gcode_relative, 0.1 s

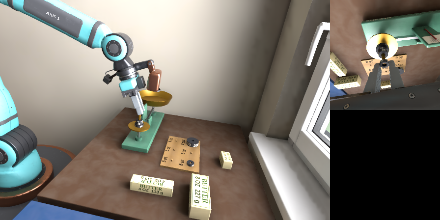R 536 204 149, 33 15 -93, -39 92 1, 18. Camera 887 -355 435, -38 84 -39, 89 45 9

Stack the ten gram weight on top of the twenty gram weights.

G91 G1 X0.2 Y0.1 Z-5.7 A0.0 B0.0 C0.0 S14.7
